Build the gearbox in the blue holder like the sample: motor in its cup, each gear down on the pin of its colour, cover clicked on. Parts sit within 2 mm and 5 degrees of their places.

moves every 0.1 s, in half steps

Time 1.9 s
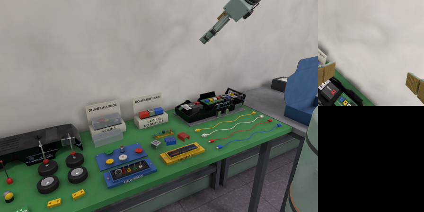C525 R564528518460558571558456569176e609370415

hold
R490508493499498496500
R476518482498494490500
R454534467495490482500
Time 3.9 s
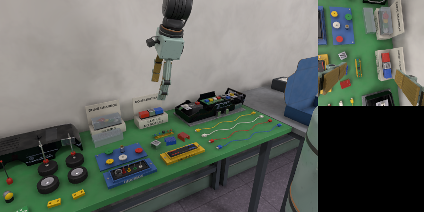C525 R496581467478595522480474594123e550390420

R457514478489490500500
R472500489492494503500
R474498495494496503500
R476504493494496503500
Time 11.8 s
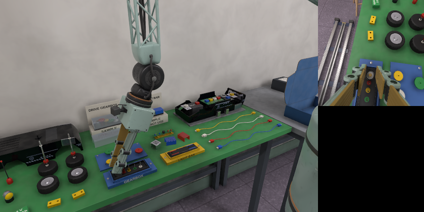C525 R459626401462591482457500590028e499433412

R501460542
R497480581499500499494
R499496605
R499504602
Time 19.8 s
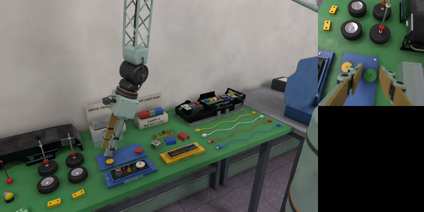C525 R442633436461590481457500590048e503444434

R500500500500500500460
R500500500500500500460
R500500500500500500460
R500500500500500500466
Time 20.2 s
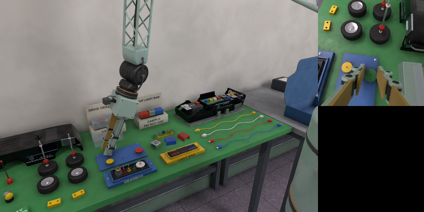C525 R442633436461590481457500590034e503444434

hold
hold
hold
R501478499
R507456493
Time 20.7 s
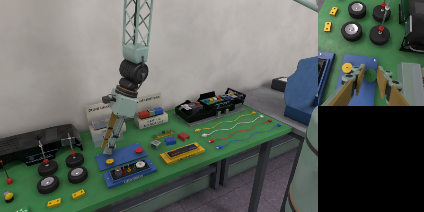C525 R442630436461590481457500590034e504442433

R531450471
R554462450
R572480434
R579492427
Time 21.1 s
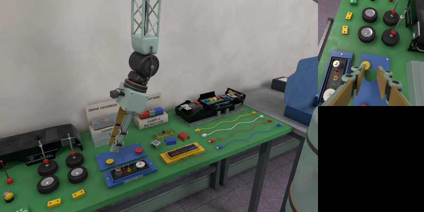C525 R455623425460590483457498590034e508431428

R581504422
R578504422
R565502438
R550504454
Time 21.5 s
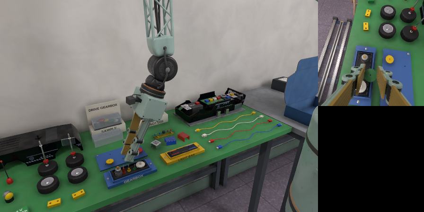C525 R470623411460590483457498590034e507429423

R529504470
R514502483
hold
R501500499
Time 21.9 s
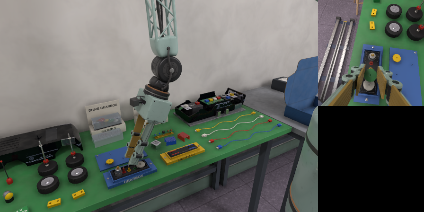C525 R473623408461590481457500590034e507429422

hold
hold
R500504500
R501510501
R501518501
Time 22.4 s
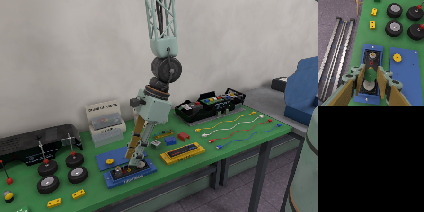C525 R473624408461590481457500590034e506430423

R500524500
R500526500
R500520500
R500510500
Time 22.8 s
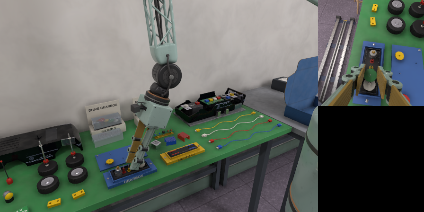C525 R473629408461590481457500590034e504435425

hold
hold
R500502500500500500510
R500502500500500500509
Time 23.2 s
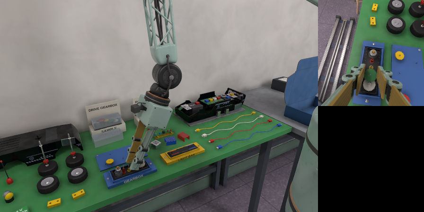C525 R473629408461590481456500590034e503435425

hold
hold
hold
hold
hold
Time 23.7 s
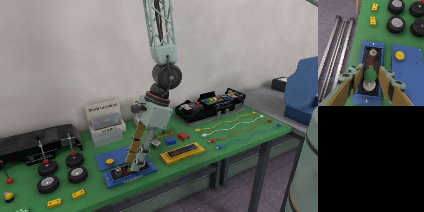C525 R473630408461590481457500590043e503435425

hold
hold
hold
R500484500
R493466502
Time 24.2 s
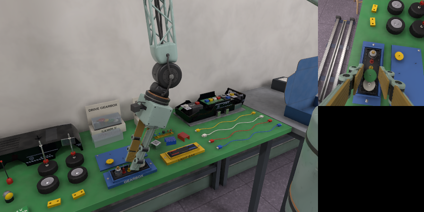C525 R473627408461590481457500590043e504434425

R471458513
R442466525501500499497
R423480534
R416494535
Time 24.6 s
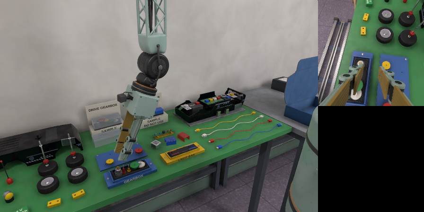C525 R460621413462591482456500590040e507427421

R416508538500500500500
R423516534500500500500
R451524522
R478530509
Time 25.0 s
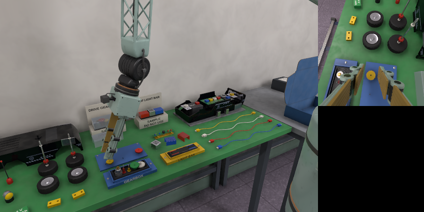C525 R447626419464591481456501590040e503433421

R493524502
R497512500
R500504500
hold
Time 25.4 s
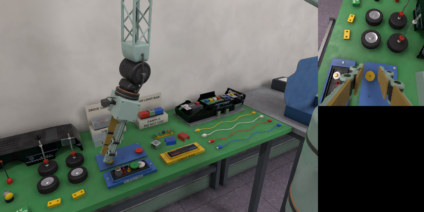C525 R446628419463591481456500590040e501436422

hold
hold
R501516501
R501530501
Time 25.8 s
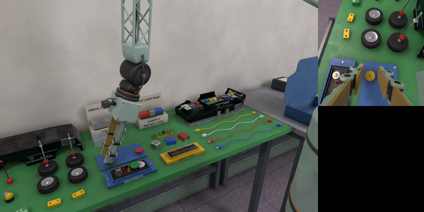C525 R447630419463591482456500590040e501437423

R500528500
R500514500
R501506499
R500504500
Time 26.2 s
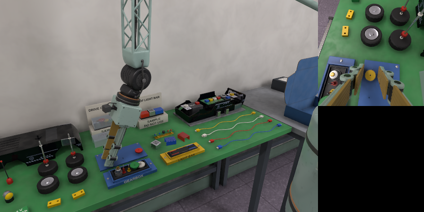C525 R447634419462591481456500590040e499441424

hold
hold
R500500500500500500460
hold
